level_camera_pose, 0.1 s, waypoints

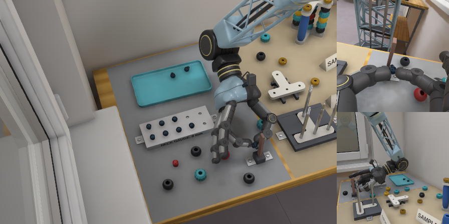R 143 886 588, 25 40 -88, -93 -15 -33, 7, tips 0 -16 158, 30 95 176, 0 14 160, -30 95 176. Base. Camera 1715, -6 78 62, 100 8 0
R536721397525540412407485467007t500500500i500500500m500500500r500500500 B500500500

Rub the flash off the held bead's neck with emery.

R536713397524541412407484467000t500509495m500484491
